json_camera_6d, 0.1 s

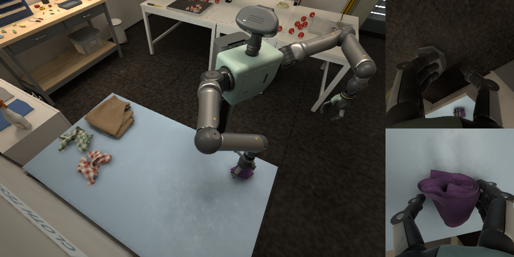R 283 244 1064, -2 61 79, 77 -50 40, 101, tips 0 -61 145, 23 58 147, 0 58 147, -23 58 147. L 828 -84 1105, 0 60 80, 27 77 -58, 43, tips 0 31 145, 23 -30 146, 0 -30 147, -23 -30 147. Base. Camera 1824, 0 -60 -80
{"right": {"position": [0.283, 0.244, 1.064], "rotation": [-0.639, -0.618, 0.457, 0.769, -0.497, 0.403], "gripper": 0.101, "thumb": [0.000, -0.061, 0.145], "index": [0.023, 0.058, 0.147], "middle": [0.000, 0.058, 0.147], "ring": [-0.023, 0.058, 0.147]}, "left": {"position": [0.828, -0.084, 1.105], "rotation": [0.964, -0.212, 0.163, 0.267, 0.769, -0.581], "gripper": 0.043, "thumb": [0.000, 0.031, 0.145], "index": [0.023, -0.030, 0.146], "middle": [0.000, -0.030, 0.147], "ring": [-0.023, -0.030, 0.147]}, "base": [0.000, 0.000, 0.000]}

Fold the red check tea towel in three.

{"right": {"position": [0.281, 0.246, 1.063], "rotation": [-0.639, -0.619, 0.457, 0.769, -0.496, 0.403], "gripper": 0.101, "thumb": [0.000, -0.061, 0.145], "index": [0.023, 0.059, 0.147], "middle": [0.000, 0.058, 0.147], "ring": [-0.023, 0.058, 0.147]}, "left": {"position": [0.828, -0.083, 1.105], "rotation": [0.964, -0.212, 0.163, 0.267, 0.769, -0.581], "gripper": 0.044, "thumb": [0.000, 0.031, 0.145], "index": [0.023, -0.030, 0.146], "middle": [0.000, -0.030, 0.146], "ring": [-0.023, -0.029, 0.146]}, "base": [0.000, 0.000, 0.000]}
